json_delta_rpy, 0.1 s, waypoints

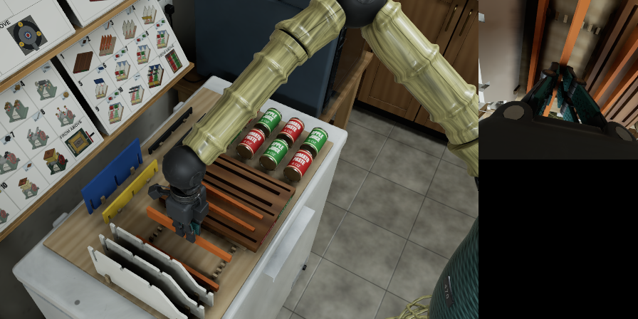R 767 -93 950, 1 0 -100, -39 -92 0, 9. Camera 600 486 1884, 6 -66 -75, -99 -14 4

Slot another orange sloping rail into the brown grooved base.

{"arm": {"position": {"x": -26.8, "y": -63.7, "z": 13.2}, "rotation": {"roll": 0.0, "pitch": 0.7, "yaw": -0.1}, "grip": 0.00}}
